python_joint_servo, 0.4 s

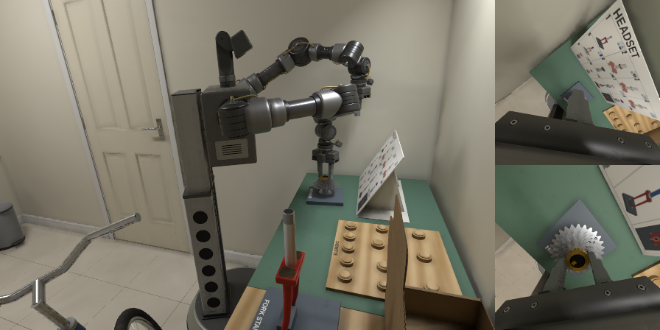R joints 94 -7 -110 92 -70 3 -33, 451 33 872, 0 0 -100, 67 -74 0, 41. L joints 124 2 -131 63 -71 47 -16, 632 140 1124, 0 0 -100, 30 -95 0, 0. Torso joints 734. Base. Camera 78 -1183 1390, 2 94 -33, 100 -5 -8
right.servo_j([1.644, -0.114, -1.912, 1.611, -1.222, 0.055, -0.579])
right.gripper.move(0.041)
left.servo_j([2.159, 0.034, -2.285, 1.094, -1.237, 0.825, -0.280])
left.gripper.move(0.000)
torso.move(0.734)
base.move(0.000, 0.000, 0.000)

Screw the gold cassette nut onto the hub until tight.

right.servo_j([1.641, -0.113, -1.909, 1.613, -1.225, 0.054, 0.360])
right.gripper.move(0.030)
left.servo_j([2.158, 0.035, -2.282, 1.097, -1.237, 0.822, -0.278])
